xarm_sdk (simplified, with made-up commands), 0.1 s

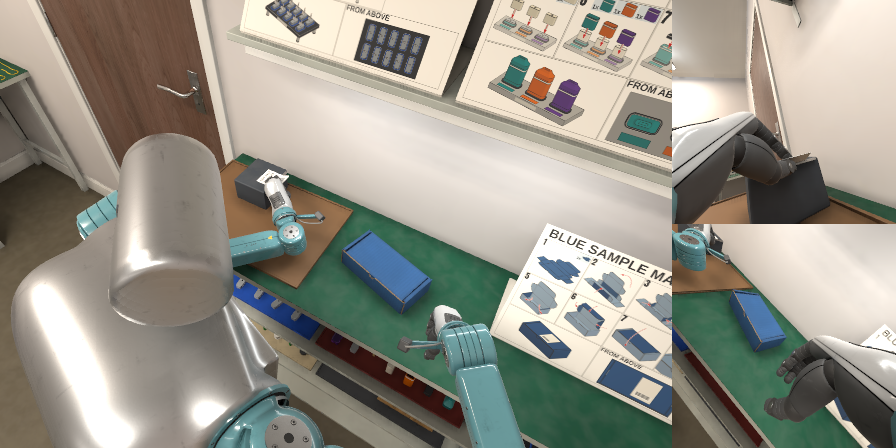R 439 -223 973, -7 6 -100, 86 50 -3, 35, tips 15 21 124, 21 72 126, 4 72 126. L 511 402 916, 53 71 -46, 17 -62 -76, 0, tips 15 -42 123, 16 -54 126, 6 -44 65. Base. Camera 37 -357 1741, 45 48 -75, 76 -65 3
right.set_servo_cartesian([438.9, -222.9, 973.2, -178.0, -4.9, 120.0])
right.set_gripper_position(314)
right.move_thumb(15.2, 21.3, 124.5)
right.move_index(21.4, 71.7, 125.7)
right.move_middle(3.8, 71.7, 125.6)
left.set_servo_cartesian([510.7, 402.0, 916.3, -121.1, -26.8, -21.9])
left.set_gripper_position(0)
left.move_thumb(15.2, -42.2, 123.1)
left.move_index(16.2, -54.3, 125.8)
left.move_middle(6.1, -44.0, 65.0)
base.move(0.0, 0.0, 0.0)

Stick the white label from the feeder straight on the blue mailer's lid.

right.set_servo_cartesian([439.8, -223.4, 973.2, -178.0, -4.9, 120.0])
right.move_thumb(15.1, 21.4, 124.4)
right.move_middle(3.8, 72.3, 125.6)
left.set_servo_cartesian([511.7, 399.3, 930.3, -121.2, -26.9, -22.0])
left.set_gripper_position(4)
left.move_thumb(15.7, -47.9, 121.2)
left.move_index(18.1, -43.1, 121.0)
left.move_middle(6.1, -45.0, 63.0)
